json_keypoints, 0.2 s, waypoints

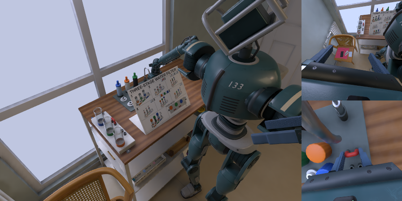R 14 -701 46, 4 -21 -98, -98 -18 0, 42. L 261 248 564, 42 -68 -60, -90 -22 -38, 110. Base. Camera 602 356 882, -36 -68 -64, -87 50 -4
{"right": {"points": [9.3, -675.4, 163.1, 45.0, -694.9, 46.0, -16.2, -706.4, 45.8]}, "left": {"points": [210.4, 330.3, 635.7, 202.3, 234.2, 539.1, 319.1, 262.4, 588.7]}, "base": [0.0, 0.0, 0.000]}

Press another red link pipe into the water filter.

{"right": {"points": [9.3, -675.5, 176.2, 41.0, -695.7, 59.0, -12.2, -705.6, 58.8]}, "left": {"points": [210.5, 330.6, 635.9, 202.4, 234.5, 539.3, 319.2, 262.7, 588.9]}, "base": [0.1, 0.0, 0.000]}
